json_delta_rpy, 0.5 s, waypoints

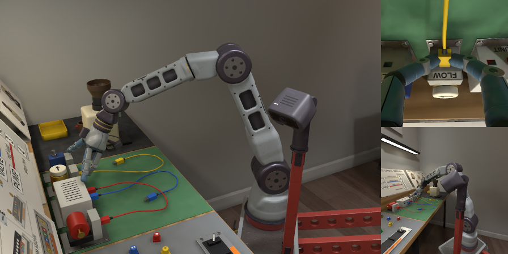R 908 244 57, 43 36 -83, -64 77 0, 10, tips 19 -12 145, 18 14 145, -18 104 128, -18 -103 129. Base. Camera 316 1211 698, 20 -88 -42, -98 -22 -1

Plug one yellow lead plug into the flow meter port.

{"arm": {"position": {"x": 1.5, "y": 1.0, "z": -0.2}, "rotation": {"roll": 0.0, "pitch": 0.1, "yaw": 0.0}, "grip": 0.00, "thumb": {"thumb_x": -0.8, "thumb_y": 28.2, "thumb_z": -16.3}, "index": {"index_x": 0.0, "index_y": -39.6, "index_z": -26.1}, "middle": {"middle_x": 0.0, "middle_y": -0.1, "middle_z": 0.1}, "ring": {"ring_x": 0.0, "ring_y": -0.7, "ring_z": -0.4}}, "base": {"forward": -0.2, "left": 0.2, "turn_left": 0.0}}
